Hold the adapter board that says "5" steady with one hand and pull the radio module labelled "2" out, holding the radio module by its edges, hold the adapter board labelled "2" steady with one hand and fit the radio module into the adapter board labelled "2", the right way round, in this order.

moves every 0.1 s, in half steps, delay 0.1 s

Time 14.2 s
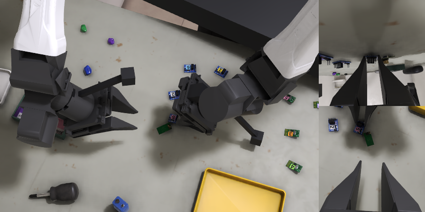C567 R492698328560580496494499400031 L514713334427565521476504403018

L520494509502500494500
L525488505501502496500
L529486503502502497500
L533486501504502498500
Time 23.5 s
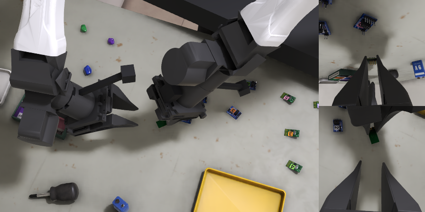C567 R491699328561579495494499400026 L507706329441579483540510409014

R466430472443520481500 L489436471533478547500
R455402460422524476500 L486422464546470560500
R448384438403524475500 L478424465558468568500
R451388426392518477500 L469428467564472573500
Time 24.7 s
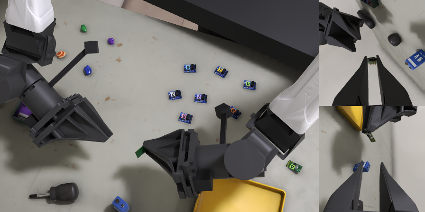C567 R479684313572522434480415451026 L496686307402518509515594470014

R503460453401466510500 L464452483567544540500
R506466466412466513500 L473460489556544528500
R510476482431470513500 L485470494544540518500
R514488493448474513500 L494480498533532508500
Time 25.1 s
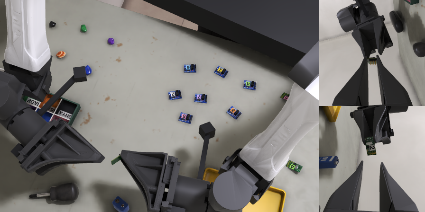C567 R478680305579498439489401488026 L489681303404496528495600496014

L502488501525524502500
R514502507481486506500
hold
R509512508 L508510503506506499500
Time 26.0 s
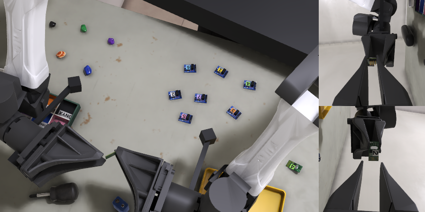C567 R479678305584493446494400503026 L488678303407491537493600507014

R515536517504494501500 L513530506501508496500
R520544521507492500500 L516538508502510494500
R525552527510490500500 L519544508501512491500
R529556529512488501500 L518546505501512491500
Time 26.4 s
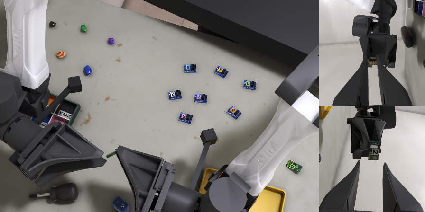C567 R480679306584494447494400502035 L489680305408492540495600507014

R531554529509488501500 L518542502498512492500
R528550526509488501500 L516540498500510493500
R523546523 L514536497500508493500
R518542520507492500500 L511532498
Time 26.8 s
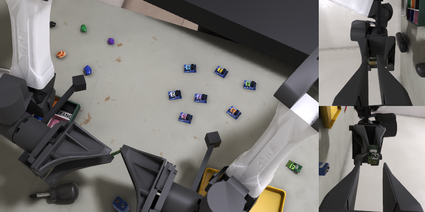C567 R483682308587495450495400500035 L491683305410495544497600506014

R514540519 L510530500502506494500
hold
hold
R509530511507496500500
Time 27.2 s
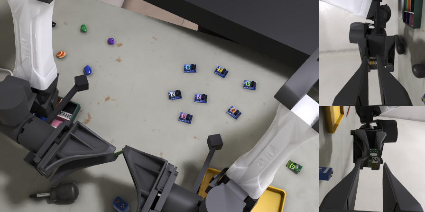C567 R484684309587496451495400499035 L491684306411496546499600506014

hold
hold
hold
L504520493501500498500
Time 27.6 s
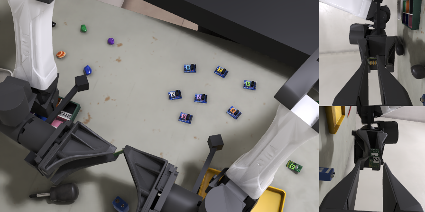C567 R484684309587496451496400500035 L492684306411496546499600506014

hold
hold
R513514506505500496500
R515506503502504497500
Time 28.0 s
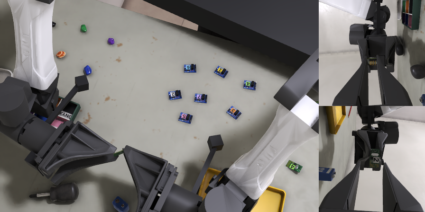C567 R484685309587496451496400500035 L491684306411496546499600506014

R518502502501504496500
R518500502
R514498500498504496500
hold
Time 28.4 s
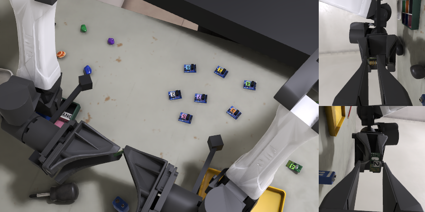C567 R486684309587495451494400500035 L491684306411496546499600506014

hold
hold
hold
R505508503504502498500
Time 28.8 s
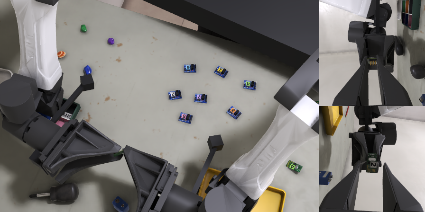C567 R486683309587494450494400501035 L491684306411496546499600506014

hold
hold
R504506501502502497475
hold
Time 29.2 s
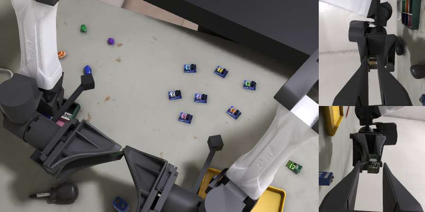C567 R486684309586495450494400500022 L491684306411496546499600506014

R504504501501502498500
hold
L505516496
R504506501503500499495
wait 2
L505516496501500498510
hold
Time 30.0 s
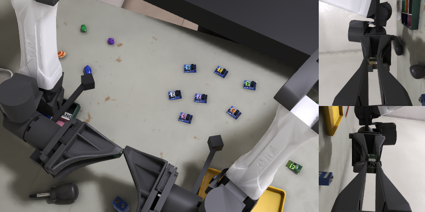C567 R486684309586494450494400501014 L492684306411496546499600506024

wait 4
R503506499503502499500
R492506497502504497500
R485506494502508497500
R483506493
hold
R489508495501506498500
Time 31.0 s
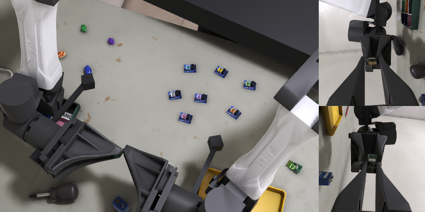C567 R485684309586494449493400500014 L492684306411496546499600506024

R491508496
R492508497
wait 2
R489508498
R487508498
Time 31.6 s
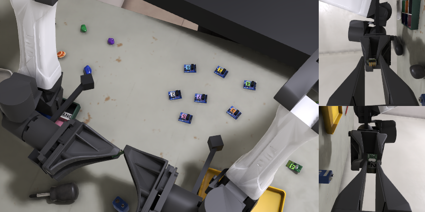C567 R484684309585494448493400500014 L492684306411496546499600506024

hold
hold
R492508497501504498500
hold
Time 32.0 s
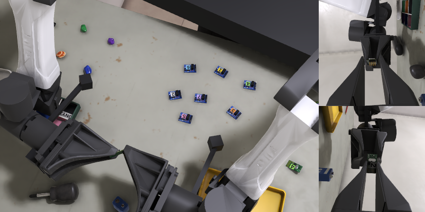C567 R483684309585494447493400500014 L492684306411496546499600506024

hold
L505516496501500498486
hold
hold
hold
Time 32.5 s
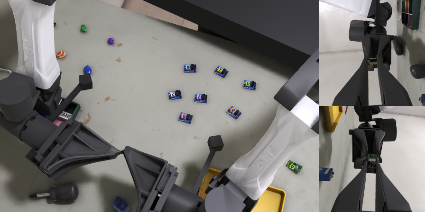C567 R483684309585494447493400500014 L492684306411496546499600506014

hold
hold
L505518496501500498510
L505518496501500498506
hold
hold
R499508497
R508508498500500500500
R511508498
R510508500
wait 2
R510506500501500498500
R512506501
hold
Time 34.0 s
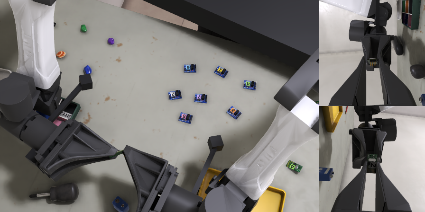C567 R484684309585494448493400500014 L492684306411496546499600506020

R512506501
hold
hold
L505518496501500498491
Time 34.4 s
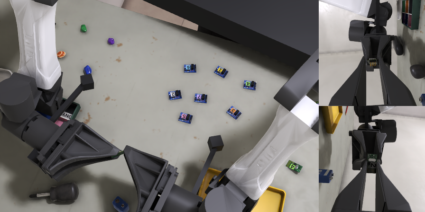C567 R485684309585494448493400500014 L492684306411496546499600506020

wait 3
L505518496501500498496
L505518496501500498505
hold
hold
R504506501500500500510
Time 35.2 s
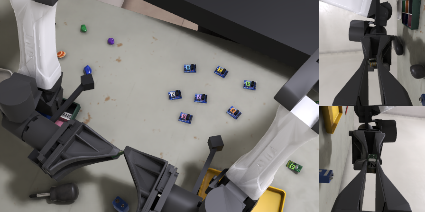C567 R485684309585494448493400500016 L492684306411496546499600506014

R504506501500500500507
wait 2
R507506500
R512508501
R514508500501498498500
hold
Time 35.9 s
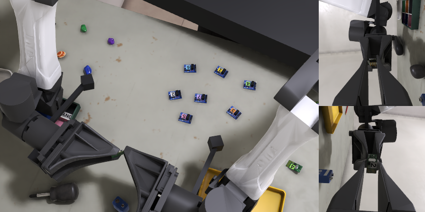C567 R485684309585494448493400500021 L492684306411496546499600506014

hold
hold
R506508499500500500500
hold
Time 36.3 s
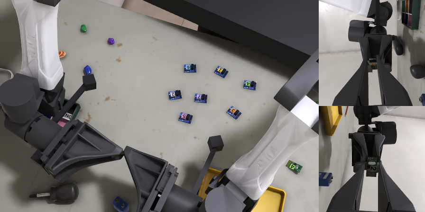C567 R486684309586494449493400500021 L492684306411496546499600506014

hold
hold
R506508499500500500479
hold
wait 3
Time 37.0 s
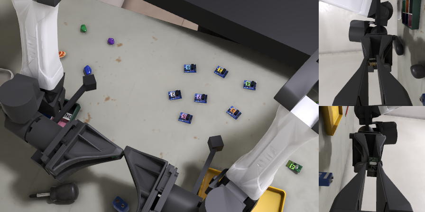C567 R486684309586494449493400500016 L492684306411496546499600506014

hold
hold
hold
hold
hold
hold
hold
hold
hold
hold
hold
hold
hold
hold
hold
hold
hold
hold
hold
hold
hold
hold
hold
hold
hold
hold
L504518498
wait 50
R504504501501500498510
R504504501501500498505
hold
hold
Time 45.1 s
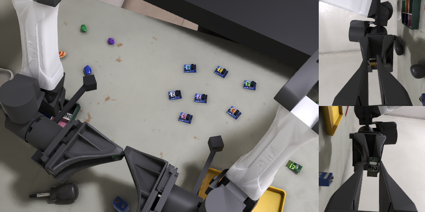C567 R486684309586494449493400500021 L492684306411496546499600506014

R500506500
R491506499500502500500
R484506499500504500500
R484506499
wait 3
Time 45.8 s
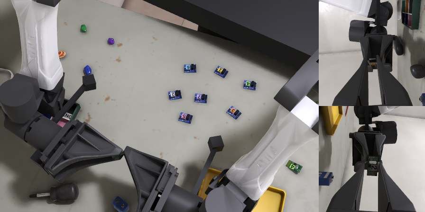C567 R485684309585494448493400500021 L492684306411496546499600506014

hold
R496506499500502500488
hold
hold
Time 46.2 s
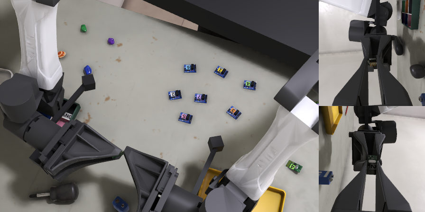C567 R485684309585494448493400500014 L492684306411496546499600506014

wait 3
L504516498501500498510
L504516498501500498506
hold
hold
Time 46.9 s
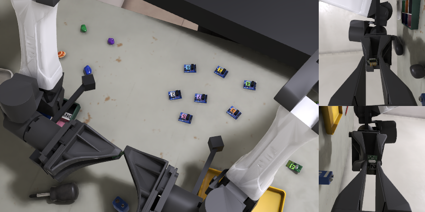C567 R485684309585494448493400500014 L492684306411496546499600506020

hold
R493506500
R491506499
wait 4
L504516498501500498490
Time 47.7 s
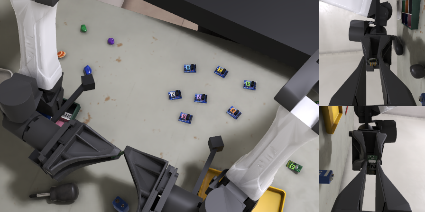C567 R485684309585494448493400500014 L492684306411496546499600506020

hold
hold
hold
R494506498501502498510 L504516498501500498496
R494506498501502498506
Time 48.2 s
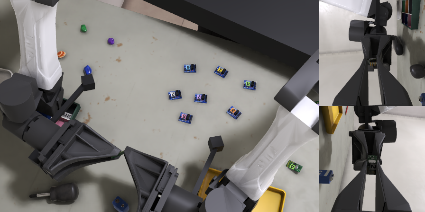C567 R485684309585494448493400500018 L492684306411496546499600506014

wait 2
R498506499500502500500
R507506500500500500500
R516504501500498500500
R519504501
R513504502500498500500
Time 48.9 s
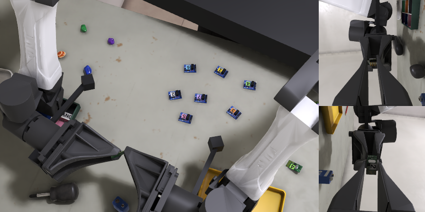C567 R485684309585494448493400500020 L492684306411496546499600506014

hold
hold
hold
R506506499500500500490
hold
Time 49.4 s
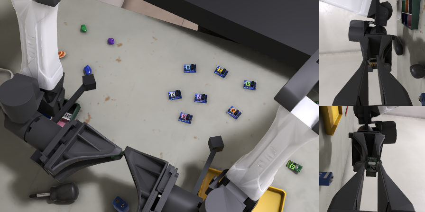C567 R486684309586494449493400500020 L492684306411496546499600506014

hold
hold
R506504499500500500495
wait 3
R506504499500500500490 L504516498501500498519
hold
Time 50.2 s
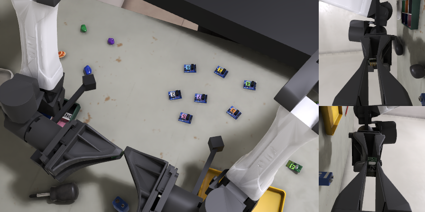C567 R486684309586494449493400500014 L492684306411496546499600506018

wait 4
L504516493501498498500
R503504499 L513516480501496498500
R496504499500502500500 L523514470498490499500
R479498498501508498500 L536508464493484503500
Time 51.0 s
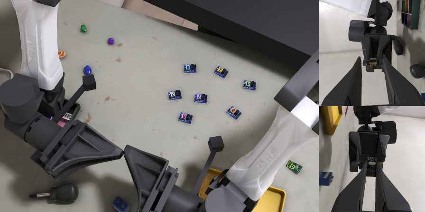C567 R486684309586494449493400500014 L492685305411496545499600506033

R469494503508514498500 L544500474484478506500
R483492518526520494500 L541492511469476510500
R499490533547528491500 L531474547449474514500
R515484542561532493500 L522464571433474513500
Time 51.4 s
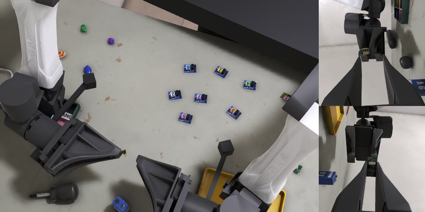C567 R484686311583496444490401492014 L499690304408499538502600506033

R522484542567532497500 L520470574422472508500
R521494541570530504500 L519488578416474499500
R524512540574526509500 L523510576416476489500
R526530547579520512500 L528526572415478479500
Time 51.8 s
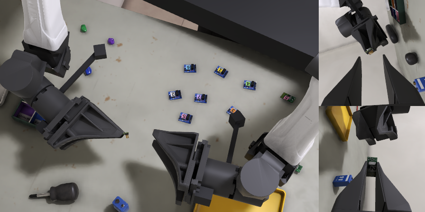C567 R487682319574514434484409463014 L504685319404508526501596473033

R527538550580516513500 L530532569413482472500
R525534548578512517500 L532534563412486467500
R522530549577508518500 L534536560411492464500
R523528555577504521500 L538540555413496458500
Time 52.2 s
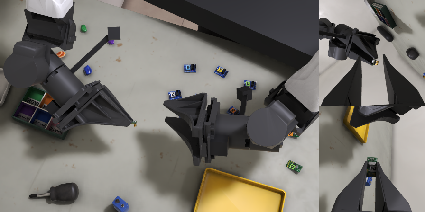C567 R490683323569535437485422440014 L508686330404523516511582444033

R523530559579498522500 L541546550415500454500
R526540566584492523500 L547550549419504452500
R528548577588486523500 L551552546421508449500
R530546588592480524500 L555556547422510447500
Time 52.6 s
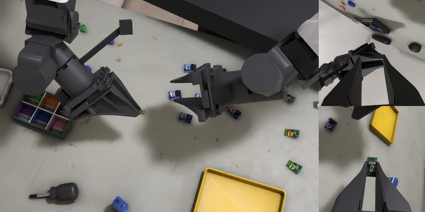C567 R494687328566559453491445417014 L511688341409541506519554418033

R532548599594476522500 L553562543425512447500
R536560607590472520500 L544582535434510451500
R541572610582472515500 L535598519447508457500
R543582597565480508500 L527602499
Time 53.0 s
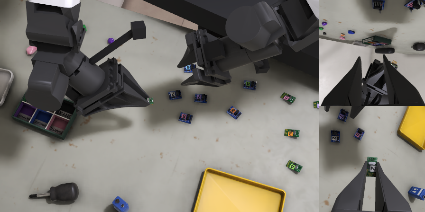C567 R499691336562576483504475403014 L514693350418557497518521404033

R541582571544490503500 L520600485
R530570542523498501500 L504570473483496489500
R520556521509502501500 L487534469487496501500
R512542508 L480508472490496508500
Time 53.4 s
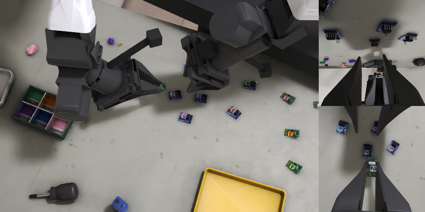C567 R505701346562578504510497401014 L518708350427568492520509402033

L477494477
R503522499
hold
hold
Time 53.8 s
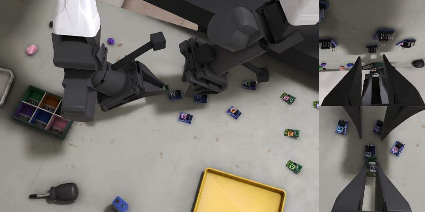C567 R505703345562579502509495401014 L516708349425566490520508402033

hold
R505522511 L485504487498500503500
R508528513 L478510490499502504500
R512534515 L475518490
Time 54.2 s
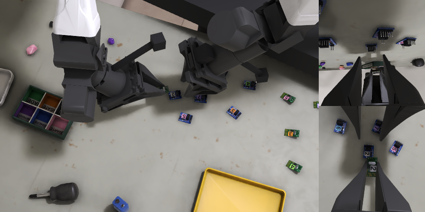C567 R505703345562579502509495401014 L516709348425566490520508402033

R513538516 L475522490
R513536516 L477518491
R511530512506500502500 L478512493
L481504492
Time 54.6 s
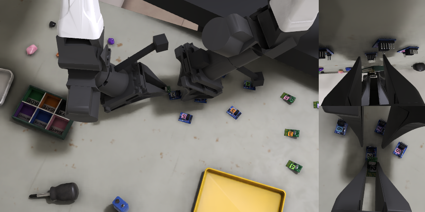C567 R507706346562579503510496401014 L514713348426566490520508402033

L483498493498502506500
R504518508
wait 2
L486498493
L484498492498502506500
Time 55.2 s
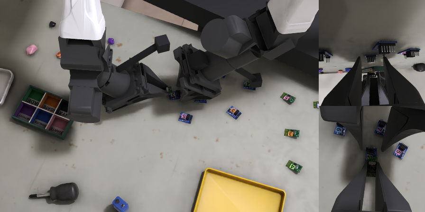C567 R507706346562579502509496401014 L514713348425566490520508402033

L486500493
L488504492499502504500
hold
hold
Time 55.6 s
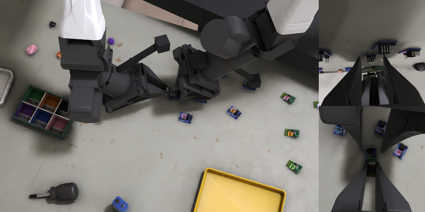C567 R507706346562579502509496401014 L513713348425565490520509402033

hold
L492500494
hold
L492500494499502502500
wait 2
L489488495499500504500
L489478495498500506500
L495480497
L503486499499500504500
hold
